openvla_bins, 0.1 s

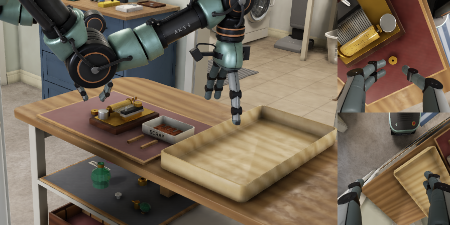R 121 -17 1230, -4 93 38, -26 -37 89, 126, tips 0 -75 146, 12 74 147, -12 74 147. L -237 -53 1779, -5 93 37, -96 6 -26, 34, tips 0 26 145, 12 -25 147, -12 -25 146. Base. Camera 693, 4 -93 -37

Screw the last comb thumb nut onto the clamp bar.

128 128 128 128 128 128 255 128 128 128 128 128 128 128 128 128 128 129 129 128 128 128 68 128 128 128 128 128 128 128 128 128 128 128 128
